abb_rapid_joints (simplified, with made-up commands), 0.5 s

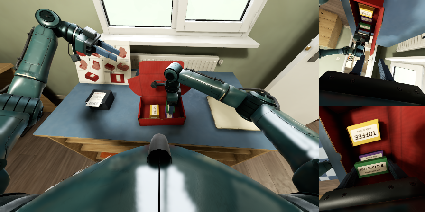R joints 66 19 -73 84 66 -96 -31, 488 -58 84, 0 0 -100, 100 3 0, 84. L joints 65 36 -29 69 108 -95 123, 559 185 332, 3 -86 -50, 100 3 -1, 40. Torso joints 329. Base. Head 0 50. Camera 106 0 533, 64 0 -77, 0 -100 0
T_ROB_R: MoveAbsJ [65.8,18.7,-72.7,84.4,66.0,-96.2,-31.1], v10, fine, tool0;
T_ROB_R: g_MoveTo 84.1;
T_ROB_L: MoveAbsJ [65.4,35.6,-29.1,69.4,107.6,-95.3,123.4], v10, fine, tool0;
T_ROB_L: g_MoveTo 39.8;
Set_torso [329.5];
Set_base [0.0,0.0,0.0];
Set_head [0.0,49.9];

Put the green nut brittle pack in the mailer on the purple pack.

T_ROB_R: MoveAbsJ [61.9,17.8,-74.8,80.6,62.4,-90.9,-32.6], v100, fine, tool0;
T_ROB_R: g_MoveTo 74.3;
T_ROB_L: MoveAbsJ [65.4,35.5,-29.1,69.3,107.6,-95.4,123.4], v10, fine, tool0;
Set_head [-0.2,49.9];
